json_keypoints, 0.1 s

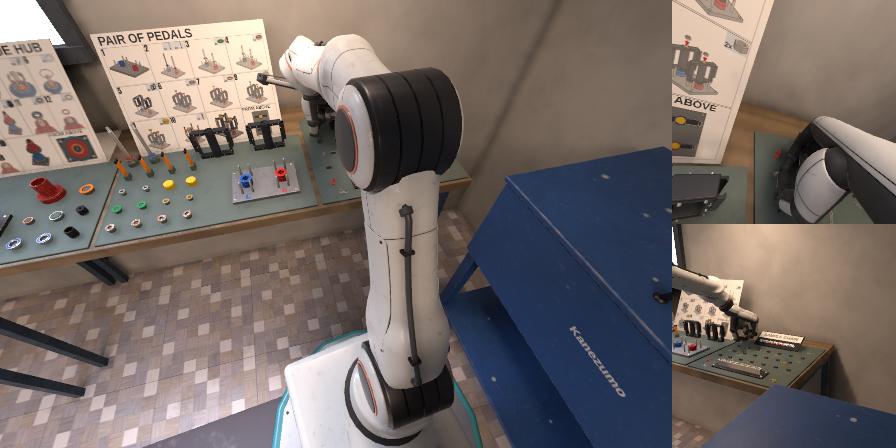R 751 -109 11, 6 2 -100, 79 -61 4, 0, tips 24 56 154, 26 75 157, 9 62 95, -14 58 86, -29 55 78. Base. Camera 13 110 510, 59 -21 -78, -36 -93 -1
{"arm": {"points": [744.0, -110.9, 130.6, 743.4, -102.6, 10.5, 759.2, -114.8, 11.3], "thumb": [24.4, 56.4, 154.2], "index": [26.5, 75.1, 156.5], "middle": [9.1, 62.0, 95.4], "ring": [-13.7, 57.7, 85.7], "little": [-29.3, 54.9, 77.9]}, "base": [0.0, 0.0, 0.000]}

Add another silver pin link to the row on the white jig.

{"arm": {"points": [743.7, -110.6, 140.7, 743.0, -102.4, 20.5, 758.9, -114.5, 21.3], "thumb": [24.7, 58.5, 153.2], "index": [27.2, 72.5, 155.0], "middle": [9.0, 62.0, 95.3], "ring": [-13.9, 58.0, 85.5], "little": [-28.5, 54.7, 77.7]}, "base": [0.0, -0.1, 0.000]}
